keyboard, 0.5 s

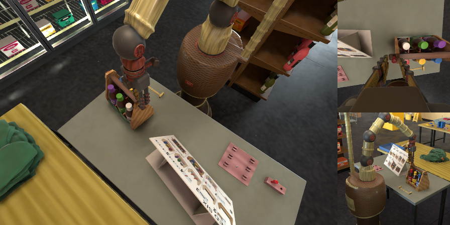R -83 556 334, 0 100 0, -70 1 72, 34. Base. Camera 812, 6 89 44, 100 -6 0

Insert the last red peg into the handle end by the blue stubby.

> d86 r36 s40 e3
